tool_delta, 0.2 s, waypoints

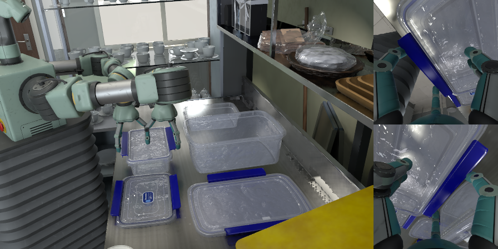R -107 560 1059, -1 100 0, 99 1 15, 124, tips 0 -70 147, 60 35 147, -61 35 147. L -251 559 1063, -2 100 -1, 99 2 15, 124, tips 0 70 146, 60 -35 147, -61 -35 146. Base. Camera 645, -2 43 90, 100 5 0

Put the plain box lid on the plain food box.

R500505501500500499495t500501500i500493501m501494501 L500494501498500500494t500500500i500506501m502507500 B500500500
